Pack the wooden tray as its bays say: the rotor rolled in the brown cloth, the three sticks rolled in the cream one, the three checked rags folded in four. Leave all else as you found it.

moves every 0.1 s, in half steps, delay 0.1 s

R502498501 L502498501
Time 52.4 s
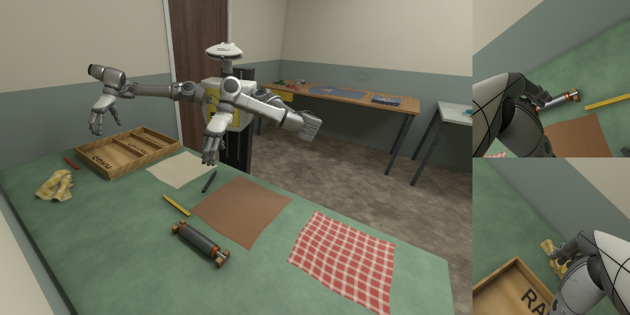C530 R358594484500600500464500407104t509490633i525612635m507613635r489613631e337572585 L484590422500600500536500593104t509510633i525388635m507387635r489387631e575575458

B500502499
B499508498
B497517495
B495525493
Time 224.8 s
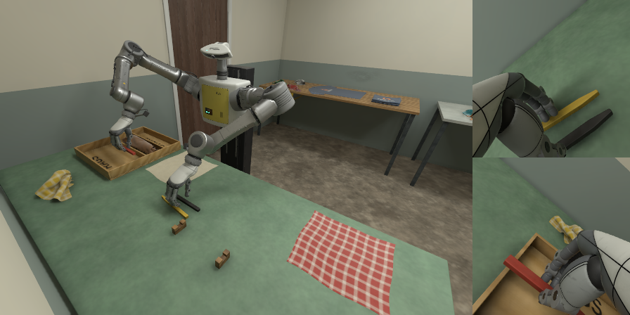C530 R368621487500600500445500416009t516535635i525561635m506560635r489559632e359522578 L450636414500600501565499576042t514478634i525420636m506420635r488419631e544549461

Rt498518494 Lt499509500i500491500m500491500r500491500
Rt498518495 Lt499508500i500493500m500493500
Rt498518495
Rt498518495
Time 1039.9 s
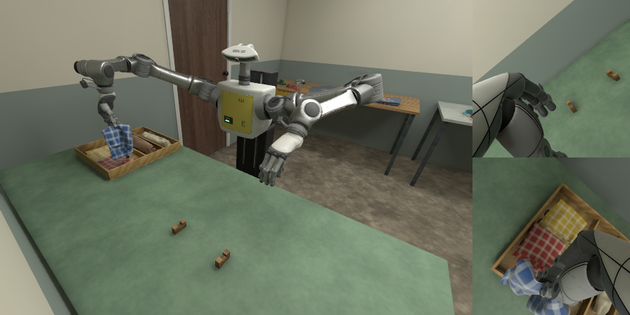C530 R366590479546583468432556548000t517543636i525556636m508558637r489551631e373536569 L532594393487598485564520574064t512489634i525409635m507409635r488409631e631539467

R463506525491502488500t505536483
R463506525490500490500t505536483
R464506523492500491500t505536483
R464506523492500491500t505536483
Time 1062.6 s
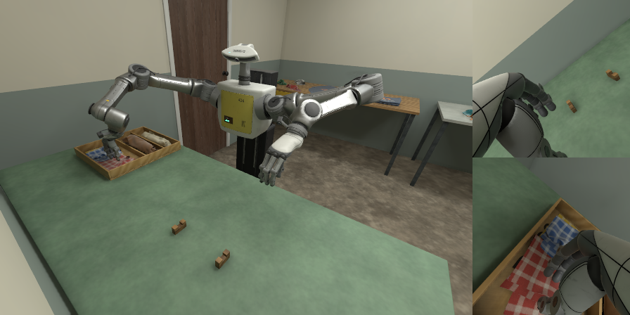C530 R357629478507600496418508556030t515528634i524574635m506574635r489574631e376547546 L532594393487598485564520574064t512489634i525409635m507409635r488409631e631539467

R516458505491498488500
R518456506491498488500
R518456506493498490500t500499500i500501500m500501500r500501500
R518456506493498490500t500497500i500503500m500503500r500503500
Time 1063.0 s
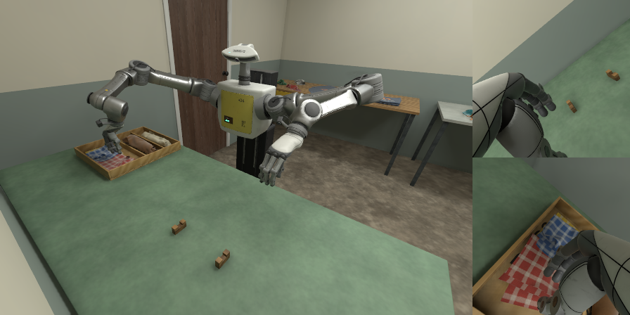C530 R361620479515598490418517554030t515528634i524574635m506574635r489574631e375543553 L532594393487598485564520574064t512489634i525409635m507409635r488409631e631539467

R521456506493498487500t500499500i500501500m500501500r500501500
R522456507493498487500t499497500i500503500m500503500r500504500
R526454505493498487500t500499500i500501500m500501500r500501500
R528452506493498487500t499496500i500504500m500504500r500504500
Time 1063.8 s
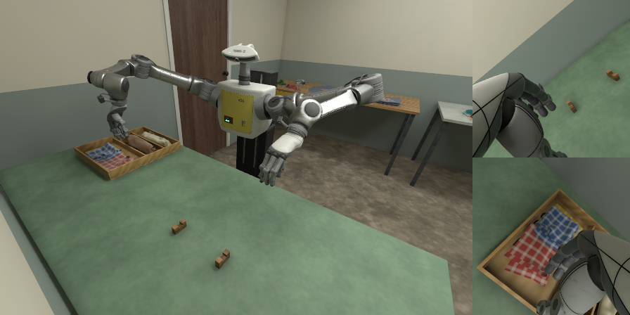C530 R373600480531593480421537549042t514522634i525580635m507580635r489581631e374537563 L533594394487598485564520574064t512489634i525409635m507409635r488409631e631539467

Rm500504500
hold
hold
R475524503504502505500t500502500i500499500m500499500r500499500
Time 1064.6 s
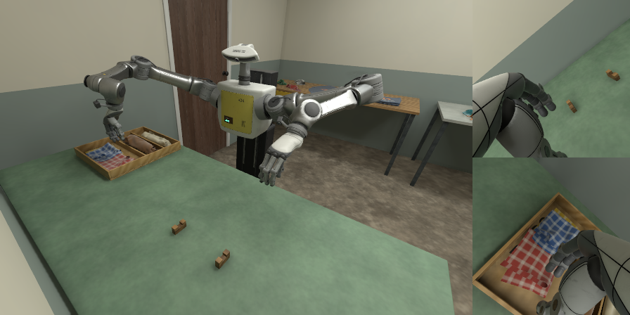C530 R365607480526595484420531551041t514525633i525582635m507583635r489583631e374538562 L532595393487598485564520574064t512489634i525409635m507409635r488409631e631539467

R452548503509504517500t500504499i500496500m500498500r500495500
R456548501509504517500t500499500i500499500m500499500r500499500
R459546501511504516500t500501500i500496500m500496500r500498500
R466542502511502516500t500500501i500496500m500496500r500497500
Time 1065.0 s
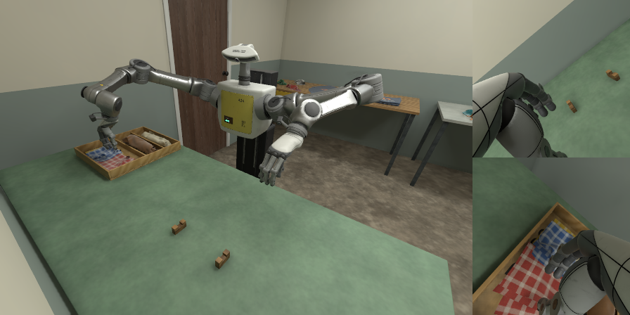C530 R354618480515598491418517555040t514525634i525580635m507581635r489580631e374542556 L532594394487598484564520574064t512489634i525409635m507409635r488409631e631539467

R473540502509502517500t500503500m500496500r500495500
R482536501509504517500i500496500m500496500r500496500
R486534499509504517500t500504499i500498500m500499500
R490532500t501513497i500493498m500497499
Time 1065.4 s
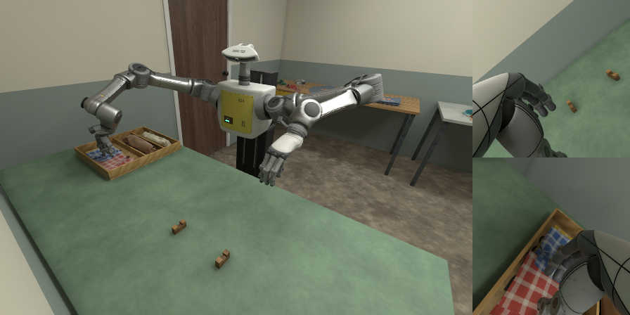C530 R349626480503600499418504558032t515527634i525575635m506576635r489575631e375546549 L532594394487598484564520574064t512489634i525409635m507409635r488409631e631539467

R494530501502500504500t500500501i500499500m500498500
R495528504t500504500i500497500m500498500
R495526504t499494501i500503501m500501501
R496522502m500500501
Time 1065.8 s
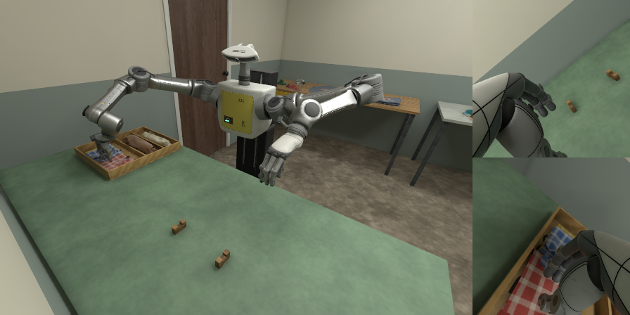C530 R347633480500600501419500558024t516532634i525571635m506574635r489575631e376550545 L532594393487598485564520574064t512489634i525409635m507409635r488409631e631539467

R497518500
R499516502
R500512503
R500510503
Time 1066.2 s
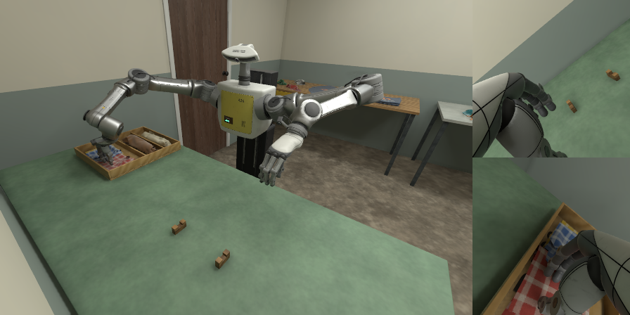C530 R346637480500600501419500558030t515528634i525574635m506574636r489575631e376552544 L533595393487598485564520574064t512489634i525409635m507409635r488409631e631539467

R502508501
R502504501
R504502501
R507500500
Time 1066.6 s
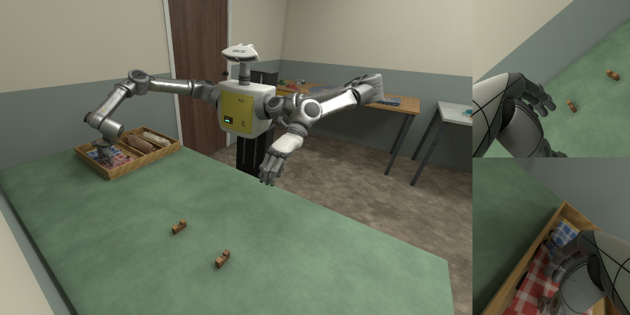C530 R347639480500600501418500558030t515528634i525574635m506574636r489575631e376553544 L532594393487598485564520574064t512489634i525409635m507409635r488409631e631539467

R508500499
R511502499t500499501m500500499
R513500500
R509500502
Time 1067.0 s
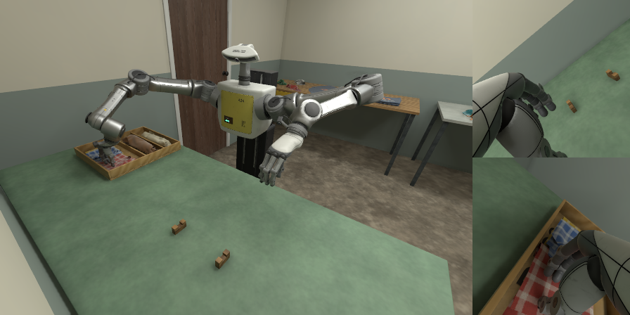C530 R349639479500600500419500558029t515528634i525574635m506574635r489575631e376553543 L533594393487598485564520574064t512489634i525409635m507409635r488409631e631539467

hold
hold
R507502500
R513502500t500497501m500500501
R516500499
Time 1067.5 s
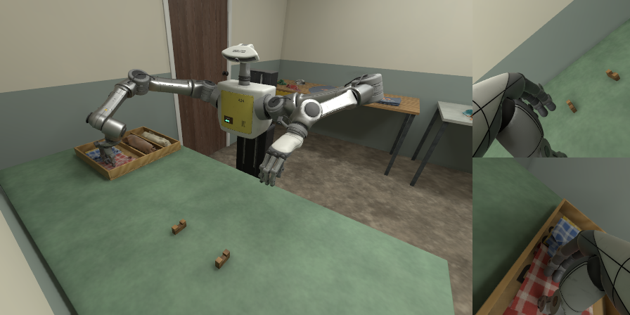C530 R350639479500600500419500558029t515529634i525574635m506574635r489575631e376553543 L532594393487598485564520574064t512489634i525409635m507409635r488409631e631539467

R517502501
R516502499
R513502500t499496500
R510502500
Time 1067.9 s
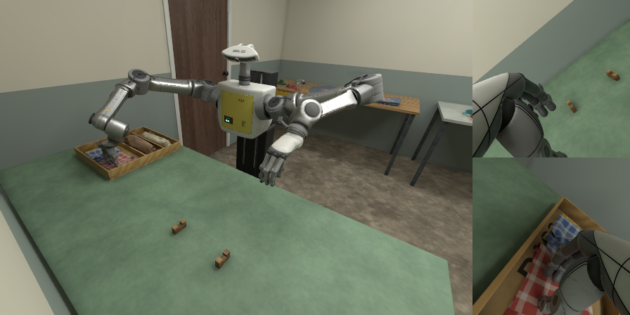C530 R353639479500600500419500558029t515529635i525574635m506574636r489575631e377553542 L533594393487598485564520574064t512489634i525409635m507409635r488409631e631539467

R507502500
R504498501
R503494500
R502490501
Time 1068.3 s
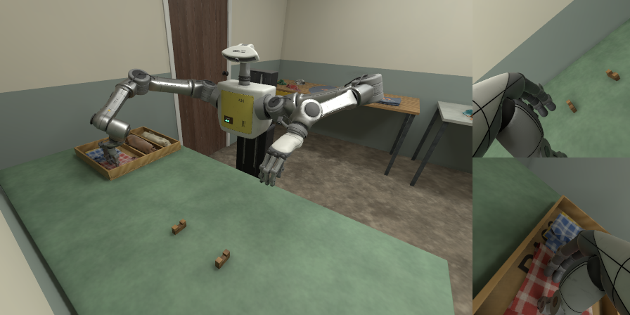C530 R354639478500600500419500558031t515527634i525574635m506574636r489575631e377553542 L533595393487598485564520574064t512489634i525409635m507409635r488409631e631539467

R502484501t500500499
R500480503t500502499
R500478503498500499500t500502500
R505474504496498495500
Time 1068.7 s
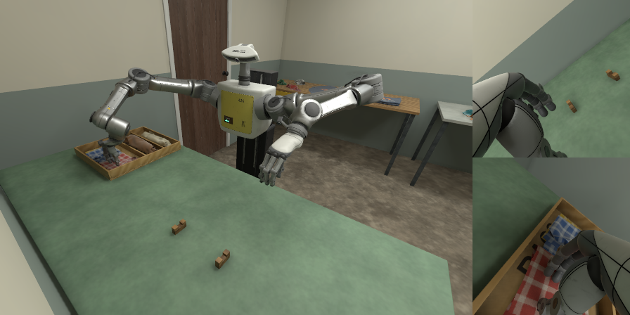C530 R355636478500600500418500558032t515526634i525574635m506574636r489575631e377551542 L533594393487598485564520574064t512489634i525409635m507409635r488409631e631539467

R508470503493498490500
R509466505491498488500
R512462507493498490500
R518458506493498490500
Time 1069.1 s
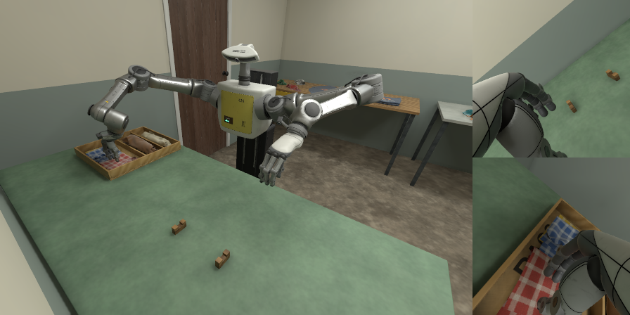C530 R356630478506600496418507557031t515527634i525574635m506574636r489575631e376548547 L532594393487598485564520574064t512489634i525409635m507409635r488409631e631539467

R519456505493498490500
R519456505493498490500
R521454506493498490500t500499500i500502500m500502500r500502500
R521456509493498487500t500498500m500503500r500503500
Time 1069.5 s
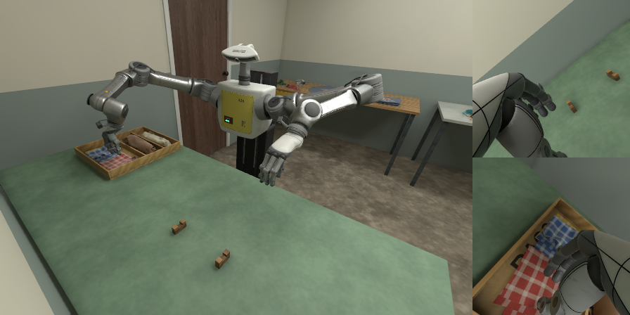C530 R361621478513599491418516555031t515527634i525574635m506574636r489575631e375544552 L533594393487598485564520574064t512489634i525409635m507409635r488409631e631539467

R521456506493498487500t500499500m500501500r500501500e500480520
R524454506493498487500t499496500i500504500m500504500r500503500
R528452506491498488500t500499500i500501500m500501500r500501500
R529452508491498488500t499496500i500504500m500504500r500504500
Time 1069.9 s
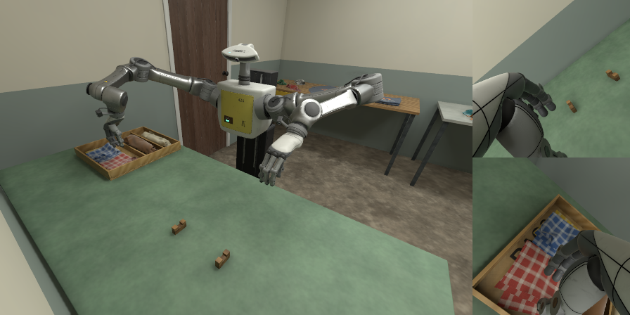C530 R366611479522597486419526552035t514525634i525577635m506577636r489577631e374539558 L532594393487598485564520574064t512489634i525409635m507409635r488409631e631539467

R531450506493496487500t500499500i500501500m500501500r500501500
R534450506493496487500t499496500i500504500m500504500r500504500
R534452506493498487500t499494499i500506500m500506499r500506500
R521470506t499494500m500506500r500506500
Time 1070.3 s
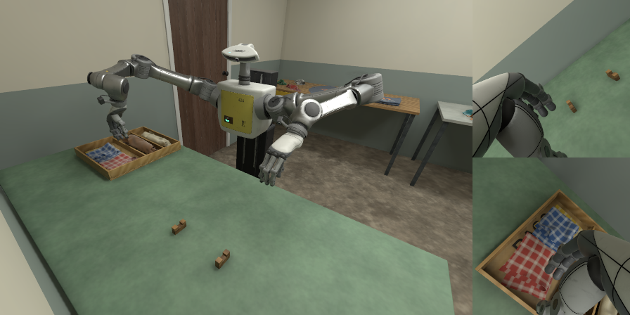C530 R373601480531593481420536549042t514522634i525580635m507580636r489580631e374536563 L532594394487598485564520574064t512489634i525409635m507409635r488409631e631539467

R508488503
Rm500501500
hold
R502498504500498500500i500501500r500501500 Lt500501500i500499500m500498500r500499500
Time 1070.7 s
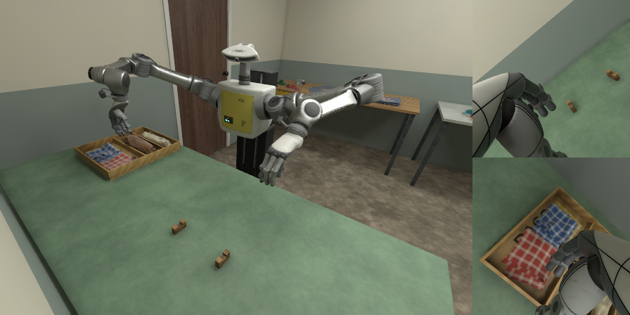C530 R376597480534592479422540548053t513516634i525585635m507586636r489586631e374535565 L532594393487598485564520574064t512489634i525409635m507409635r488409631e631539467

R517488511500490503500t499496500i500504500m500504500r500504500 Lt500503500i500497500m500497500r500497500
R533480516502484504500t500499500i500501500m500501500r500501500 Lt500501500i500499500m500499500r500499500
R542476517502480507500t499496499i500504500m500504500r500504500 Lt499503500i500497500m500497500r500496500
R542476515504480508500t500499499i500502500m500501500r500501500 Lt500502500i500499500m500498500r500498500
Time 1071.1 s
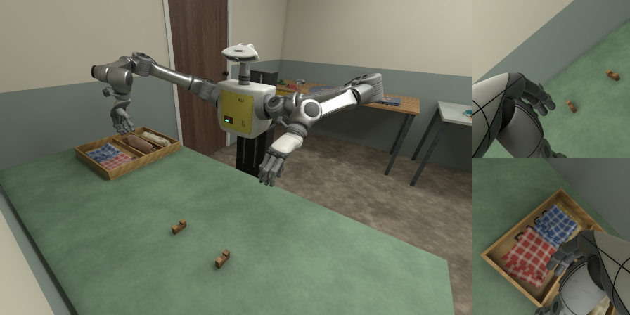C530 R379595482534592482418538543058t513514634i525588635m507588635r489589631e375534566 L532594394487598485564520574068t512491634i525407635m507407635r488407631e631539467

R542478515504478508500t499495500i500505500m500505500r500505500 Lt499505500i500495500m500495500r500495500
R544482511504478505500t500499500i500501500m500501500r500501500 Lt500501500i500499500m500499500r500499500
R544482511504480505500t499496500i500503500m500504500r500504500 Lt499504500i500496500m500496500r500496500
R545484510502482507500t500499500i500501500m500501500r500501500 Lt500502500i500498500m500498500r500498500
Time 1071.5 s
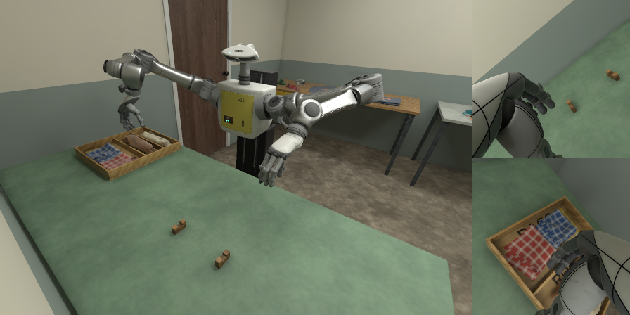C530 R388591485530595489410532530065t512510634i525592635m507591635r488592631e376530566 L533595393487598485564520574075t511495634i525403635m507403635r488403631e631539467

R544486509502484507500t499496500i500504500m500505500r500504500 Lt499505500i500495500m500495500r500495500
R545486507501486506500t500499500i500501500m500501500r500501500e513480490 Lt500502500i500498500m500498500r500498500
R546486505501488506500t499496500i500504500m500504500r500504500 Lt499504500i500496500m500496500r500496500
R548488504502488507500t500498500i500501500m500501500r500501500 Lt500502500r500498500
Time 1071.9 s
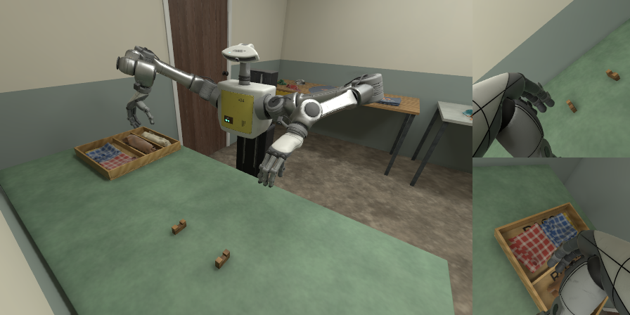C530 R398588486526596494406527520071t512508634i525594635m507595635r488595631e378526565 L532595393487598485564520574084t510499634i525399635m507399635r488399631e631539467

R549488502502486507500t499496500i500504500m500504500r500504500 Lt499505500i499495500m500495500r500495500
R549490502501486506500t500499500i500501500m500501500r500501500 Lt500502500i499498500m499498500r501498500
R550492501501488506500t499496500i500505500m500504500r500504500 Lt499504500i500496500m499495500r501495500
R550492498501488506500t500498500i500502500m500502500r500502500 Li500498500m500497500r500497500
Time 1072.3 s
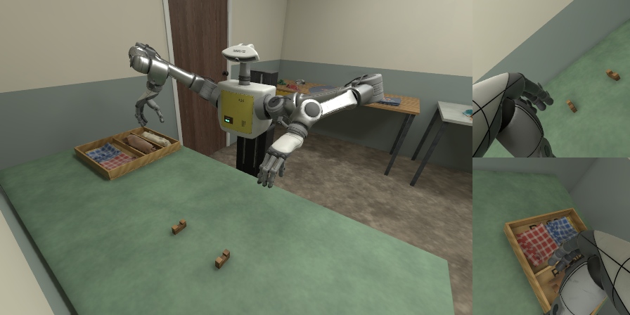C530 R408586486522598497403522511077t511504634i525598635m507598635r488598631e381523561 L533595393487598485564520574093t510503634i525395635m507395635r488394631e631539467

R551492496501488506500t499495500i500504500m500505500r500505500 Lt499505499i500495500m500495500r500495500
R548494497501488506500t499493500i500506500m500507500r500507500 Lt499504499i500495500m500495500r500495500
R528496499502492504500t499491500i500508500m500509500r500509500
R509498502t499491499i500506500m500509500r500508500
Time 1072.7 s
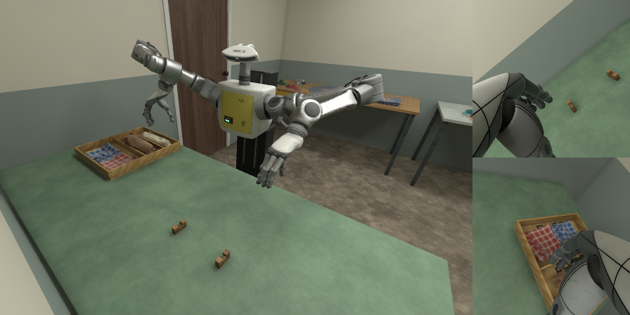C530 R418585485517599500401517502089t510498634i525603636m507603635r488604631e385520555 L533595393487598485564520574104t509508633i525388635m506389635r489388631e631539467

Rr500506500
Ri500504500
hold
hold
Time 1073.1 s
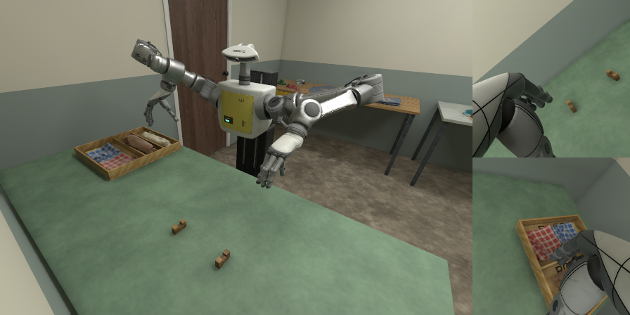C530 R419585485516599501401516501104t509490633i525610635m507612635r488613632e386519554 L532594393487598485564520574104t509510633i525389635m506387635r489387631e631539466

hold
hold
hold
hold
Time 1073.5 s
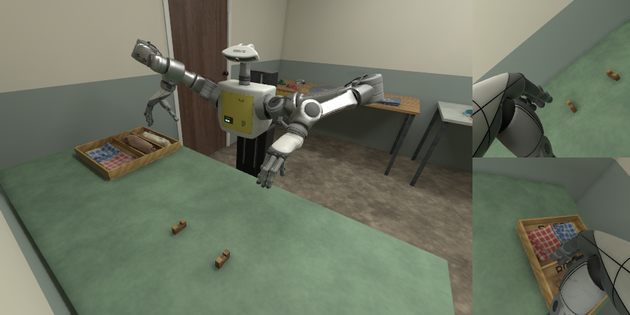C530 R420585485516599501401516501104t509489633i525612635m507612635r488613632e386519554 L533595393487598485564520574104t509510633i525389635m506387635r489387631e631539467

hold
hold
hold
hold
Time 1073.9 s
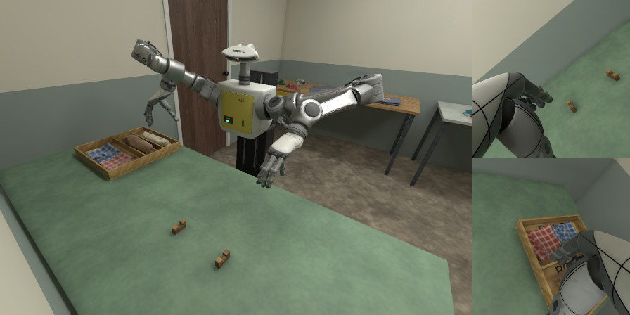C530 R420585485516599501401516501104t509489633i525612635m507612635r488613632e386519554 L533595393487598485564520574104t509510633i525389635m506387635r489387631e631539467

hold
hold
hold
hold
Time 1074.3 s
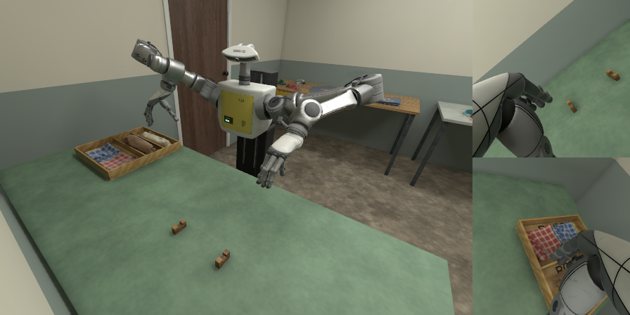C530 R420585485516599501401516501104t509489633i525612635m507612635r488613632e386519554 L533595393487598485564520574104t509510633i525389635m506387635r489387631e631539467

done
